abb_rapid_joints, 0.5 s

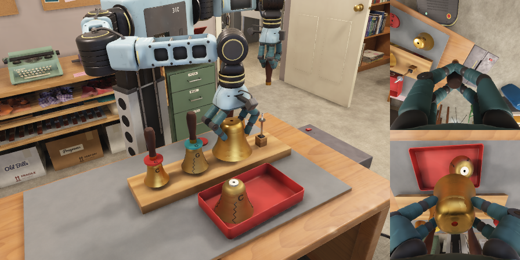R joints 88 39 -87 79 -92 92 -30, 554 -218 211, -1 -1 -100, -34 -94 1, 50, tips 19 -35 119, 19 32 116, -19 30 116, -19 -31 116. L joints 90 61 -83 121 -86 96 155, 408 216 249, 0 0 -100, -9 100 0, 0, tips 19 4 130, 19 -5 131, -19 -4 130, -19 5 130. Torso joints 704. Base. Camera 946 -747 599, -61 62 -49, 74 67 -6
T_ROB_R: MoveAbsJ [87.9,39.2,-86.6,78.9,-92.2,92.4,-30.3], vmax, fine, tool0;
T_ROB_R: g_MoveTo 50.4;
T_ROB_R: Set_thumb [19.5,-34.6,118.7];
T_ROB_R: Set_index [18.6,32.0,116.2];
T_ROB_R: Set_middle [-18.6,29.7,115.6];
T_ROB_R: Set_ring [-18.6,-30.7,116.2];
T_ROB_L: MoveAbsJ [90.3,61.0,-83.0,120.5,-86.3,96.1,154.8], vmax, fine, tool0;
T_ROB_L: g_MoveTo 0.0;
T_ROB_L: Set_thumb [19.0,3.7,129.7];
T_ROB_L: Set_index [18.6,-5.3,130.6];
T_ROB_L: Set_middle [-18.6,-4.5,129.7];
T_ROB_L: Set_ring [-18.6,4.8,129.9];
Set_torso [703.6];
Set_base [0.0,0.0,0.0];

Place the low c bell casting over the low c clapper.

T_ROB_R: MoveAbsJ [90.6,19.8,-85.4,72.1,-91.0,95.1,-17.7], vmax, fine, tool0;
T_ROB_R: g_MoveTo 35.9;
T_ROB_R: Set_thumb [18.4,-24.6,116.7];
T_ROB_R: Set_index [18.6,14.0,109.1];
T_ROB_R: Set_middle [-18.6,13.7,108.6];
T_ROB_R: Set_ring [-18.6,-14.5,110.2];
T_ROB_L: MoveAbsJ [90.3,61.2,-83.0,120.7,-86.3,96.0,154.8], vmax, fine, tool0;
T_ROB_L: Set_thumb [18.0,-26.0,106.5];
T_ROB_L: Set_index [18.6,36.7,90.3];
T_ROB_L: Set_middle [-18.6,36.2,91.8];
T_ROB_L: Set_ring [-18.6,-36.1,91.9];
Set_base [-0.1,0.0,0.0];
